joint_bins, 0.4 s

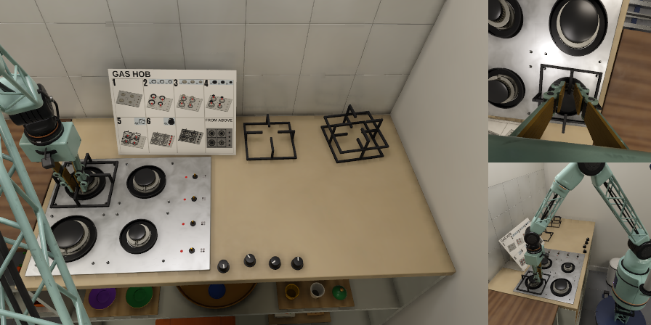R joints -23 35 112 0 33 22, 680 275 61, 0 0 -100, -2 100 0, 24. Torso joints 101. Camera 30 -202 1005, 61 -4 -79, -3 -100 3

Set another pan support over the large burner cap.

128 125 127 128 132 128 61 128
